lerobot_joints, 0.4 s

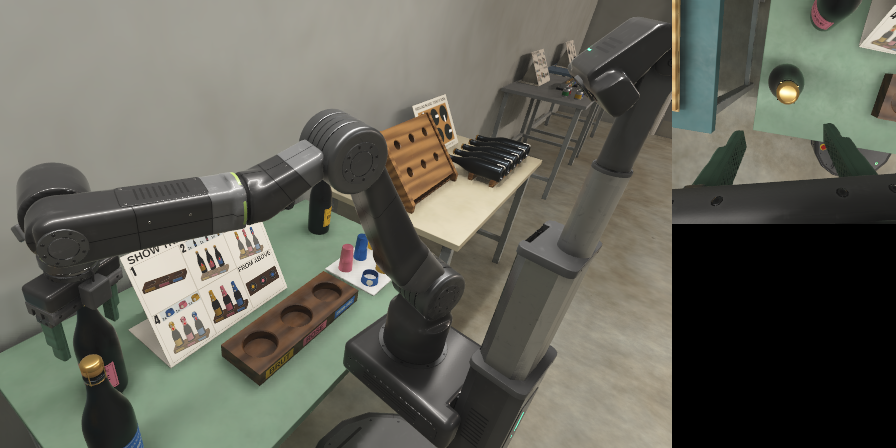R joints -77 44 45 -3 89 54, 273 602 1118, 6 2 -100, 40 -92 0, 76. Torso joints 458. Base. Camera -273 687 1609, 57 -63 -52, -70 -71 9
{"j1.pos": -77.4, "j2.pos": 44.0, "j3.pos": 44.9, "j4.pos": -3.3, "j5.pos": 88.8, "j6.pos": 53.8, "grip.pos": 69, "t1.pos": 457.6, "forward.pos": 0.0, "left.pos": 0.0, "turn_left.pos": 0.0}

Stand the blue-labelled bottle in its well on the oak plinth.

{"j1.pos": -73.6, "j2.pos": 49.1, "j3.pos": 43.3, "j4.pos": -0.1, "j5.pos": 87.5, "j6.pos": 48.0, "grip.pos": 69, "t1.pos": 457.6, "forward.pos": 0.0, "left.pos": -0.1, "turn_left.pos": 0.0}
